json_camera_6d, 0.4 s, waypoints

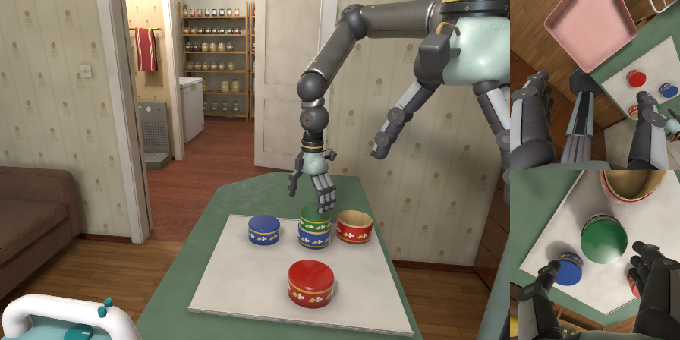R 153 83 959, -1 94 35, 64 27 -72, 109, tips 0 -64 145, 23 63 147, 0 63 147, -23 63 147. L 207 -8 367, 0 93 36, -63 -28 73, 126, tips 0 76 145, 23 -74 147, 0 -74 147, -23 -74 147. Base. Camera 564, 0 -93 -36
{"right": {"position": [0.153, 0.083, 0.959], "rotation": [0.770, -0.212, 0.601, 0.638, 0.274, -0.720], "gripper": 0.109, "thumb": [0.000, -0.064, 0.145], "index": [0.023, 0.063, 0.147], "middle": [0.000, 0.063, 0.147], "ring": [-0.023, 0.063, 0.147]}, "left": {"position": [0.207, -0.008, 0.367], "rotation": [-0.777, 0.222, -0.589, -0.629, -0.278, 0.726], "gripper": 0.126, "thumb": [0.000, 0.076, 0.145], "index": [0.023, -0.074, 0.147], "middle": [0.000, -0.074, 0.147], "ring": [-0.023, -0.074, 0.147]}, "base": [0.000, 0.000, 0.000]}

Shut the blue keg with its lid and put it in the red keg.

{"right": {"position": [0.051, 0.087, 0.975], "rotation": [0.770, -0.223, 0.597, 0.638, 0.279, -0.718], "gripper": 0.110, "thumb": [0.000, -0.065, 0.145], "index": [0.023, 0.064, 0.147], "middle": [0.000, 0.063, 0.147], "ring": [-0.023, 0.063, 0.147]}, "left": {"position": [0.205, -0.007, 0.367], "rotation": [-0.777, 0.222, -0.589, -0.629, -0.278, 0.726], "gripper": 0.126, "thumb": [0.000, 0.076, 0.145], "index": [0.023, -0.074, 0.147], "middle": [0.000, -0.074, 0.147], "ring": [-0.023, -0.074, 0.147]}, "base": [0.000, 0.000, 0.000]}
